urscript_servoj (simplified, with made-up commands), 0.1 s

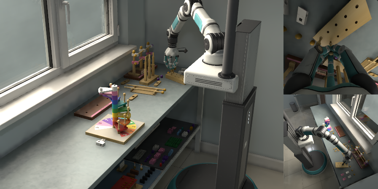R joints 46 61 72 0 46 -111, 515 -465 823, 0 0 -100, 42 91 0, 13, tips 0 -11 147, 11 -3 148, 9 12 148, -10 14 148, -13 -4 148. Torso joints 725. Base. Camera -553 2126 1865, 41 -81 -41, -89 -45 0
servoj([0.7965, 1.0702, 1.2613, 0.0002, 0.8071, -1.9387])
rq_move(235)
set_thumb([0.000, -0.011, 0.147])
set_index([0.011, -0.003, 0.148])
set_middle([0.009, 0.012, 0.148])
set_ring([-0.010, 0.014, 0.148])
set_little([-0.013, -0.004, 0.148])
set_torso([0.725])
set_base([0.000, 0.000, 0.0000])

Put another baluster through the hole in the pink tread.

servoj([0.7772, 0.9869, 1.3360, 0.0000, 0.8172, -1.9366])
rq_move(255)
set_thumb([0.000, -0.001, 0.142])
set_index([0.000, 0.000, 0.141])
set_middle([0.000, 0.000, 0.141])
set_ring([-0.002, 0.003, 0.141])
set_little([0.001, 0.000, 0.141])
